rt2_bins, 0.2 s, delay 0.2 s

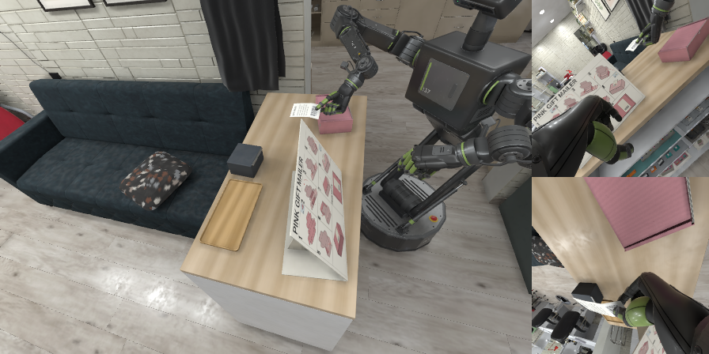R 532 -151 182, 100 -2 -4, -4 3 -100, 0, tips 14 43 124, 17 52 125, 6 45 63, -10 43 56, -22 42 51. L 459 257 167, 12 -16 -98, -62 75 -21, 28, tips 15 -17 125, 15 -77 125, 6 -43 74, -10 -41 66, -21 -39 60. Base. Camera 973 559 761, -16 -64 -75, -91 39 -13

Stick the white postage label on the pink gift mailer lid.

0 128 128 128 128 128 128 255 128 128 128 128 128 128 128 128 128 128 128 128 128 128 128 128 128 128 128 128 128 181 128 128 128 128 128 128 128 128 128 128 128 128 128 128 128 110 116 105
